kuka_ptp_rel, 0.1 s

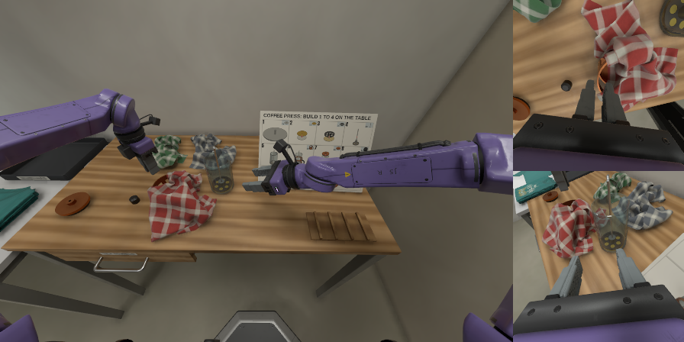R joints 140 34 39 123 54 -4 66, 486 13 1011, 36 79 -50, 91 -42 -1, 56. L joints 139 48 38 86 91 99 -39, 544 354 1001, 0 1 -100, -50 -86 -1, 16. Torso joints 684. Base. Head 0 45. Camera 131 0 1403, 71 0 -71, 0 -100 0

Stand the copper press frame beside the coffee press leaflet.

R: PTP_REL {A1 -1.22, A2 -3.58, A3 2.47, A4 -0.71, A5 1.89, A6 4.57, A7 -0.44}
L: PTP_REL {A1 -0.85, A2 0.39, A3 0.02, A4 0.43, A5 -0.09, A6 -1.18, A7 0.73}
